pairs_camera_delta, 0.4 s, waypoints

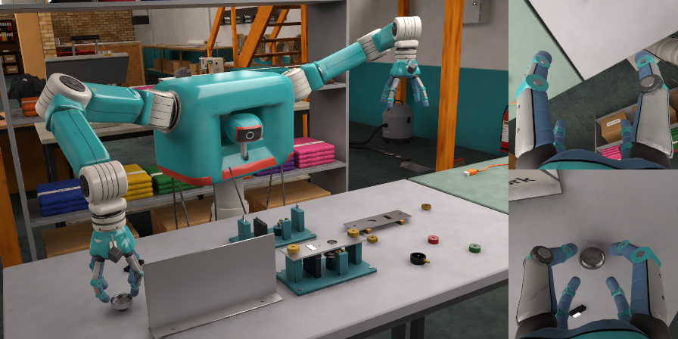R -262 227 962, 5 96 28, -90 -7 43, 59, tips 0 -36 123, 36 0 123, 0 37 123, -36 0 123. L 454 -206 1510, 5 96 28, -75 22 -62, 126, tips 0 73 123, 73 0 123, 0 -73 123, -73 0 123. Camera 522, -5 -96 -28

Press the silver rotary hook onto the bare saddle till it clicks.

R: position x=+2 y=+6 z=+2 rotation rx=-0.1 ry=+0.0 rz=+0.0 grip=-1 thumb thumb_x=+0 thumb_y=+0 thumb_z=+0 index index_x=+0 index_y=+0 index_z=+0 middle middle_x=+0 middle_y=+0 middle_z=+0 ring ring_x=+0 ring_y=+0 ring_z=+0
